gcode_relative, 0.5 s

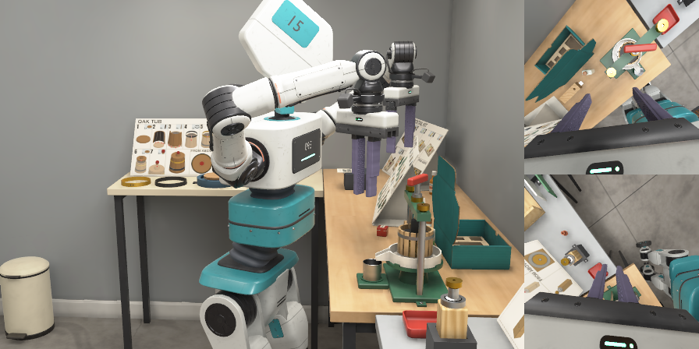R 410 -329 353, 0 -1 -100, -93 38 -1, 22. L 365 155 363, 1 0 -100, -22 -98 0, 98. Base. Camera 782 -1581 679, -43 88 -22, 90 44 -1

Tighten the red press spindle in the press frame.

T2 G91 G1 X-3.4 Y4.9 Z-0.5 A0.0 B0.1 C0.1 S98.4
